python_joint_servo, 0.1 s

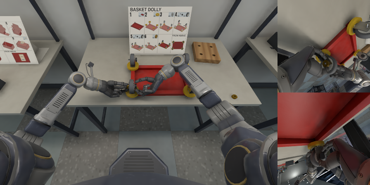R joints 28 50 -63 61 106 -93 134, 475 8 87, -3 100 0, -64 -2 -77, 31, tips 15 25 124, 23 71 125, 6 70 125, -10 40 65, -21 39 59. L joints 63 45 -85 91 92 -66 101, 472 71 85, 3 -100 0, -20 0 98, 28, tips 16 -25 124, 23 -68 125, 6 -68 125, -10 -40 62, -22 -40 57. Torso joints 551. Base. Head 0 57. Camera 103 0 598, 54 0 -84, 0 -100 0
right.servo_j([0.487, 0.877, -1.107, 1.071, 1.846, -1.624, 2.345])
right.gripper.move(0.031)
right.move_thumb(0.015, 0.025, 0.124)
right.move_index(0.023, 0.071, 0.125)
right.move_middle(0.006, 0.070, 0.125)
right.move_ring(-0.010, 0.040, 0.065)
right.move_little(-0.021, 0.039, 0.059)
left.servo_j([1.103, 0.787, -1.476, 1.582, 1.610, -1.153, 1.758])
left.gripper.move(0.028)
left.move_thumb(0.016, -0.025, 0.124)
left.move_index(0.023, -0.068, 0.125)
left.move_middle(0.006, -0.068, 0.125)
left.move_ring(-0.010, -0.040, 0.062)
left.move_little(-0.022, -0.040, 0.057)
torso.move(0.551)
base.move(0.000, 0.000, 0.000)
head.move(0.002, 0.998)

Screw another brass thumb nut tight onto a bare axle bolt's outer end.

right.servo_j([0.529, 0.853, -1.116, 1.155, 1.780, -1.564, 2.279])
right.gripper.move(0.029)
right.move_index(0.023, 0.069, 0.126)
right.move_middle(0.006, 0.069, 0.125)
right.move_ring(-0.010, 0.040, 0.066)
left.servo_j([0.949, 0.901, -1.422, 1.421, 1.794, -1.334, 1.998])
left.gripper.move(0.029)
left.move_index(0.023, -0.069, 0.125)
left.move_ring(-0.010, -0.039, 0.064)
left.move_little(-0.021, -0.039, 0.059)
torso.move(0.550)
